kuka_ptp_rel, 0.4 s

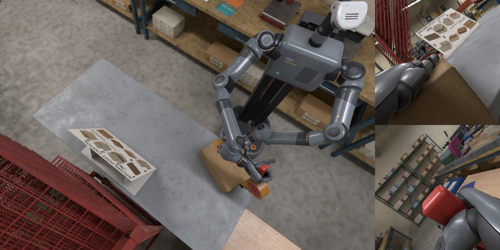R joints 56 32 -38 69 128 -50 20, 651 62 345, -47 88 -9, 88 46 -9, 26, tips 16 -9 123, 24 34 75, 6 34 76, -12 32 75. L joints 70 25 -116 86 -30 -42 129, 504 -137 51, 33 -28 -90, -68 59 -43, 29, tips 60 -102 74, 33 -143 97, 6 -153 102, -22 -144 97. Torso joints 739. Base. Camera 1035 -256 1299, -40 -12 -91, -42 90 7

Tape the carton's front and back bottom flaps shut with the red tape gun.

R: PTP_REL {A1 -8.46, A2 0.77, A3 7.67, A4 4.70, A5 4.53, A6 -1.56, A7 -9.70}
R: GRIP(24.4)
L: PTP_REL {A1 -0.04, A2 0.02, A3 0.02, A4 -0.13, A5 -0.11, A6 0.15, A7 0.11}
L: GRIP(12.5)
L: SET_thumb({thumb_x -0.6, thumb_y -0.6, thumb_z 0.0})
L: SET_index({index_x 1.0, index_y -3.1, index_z -4.1})
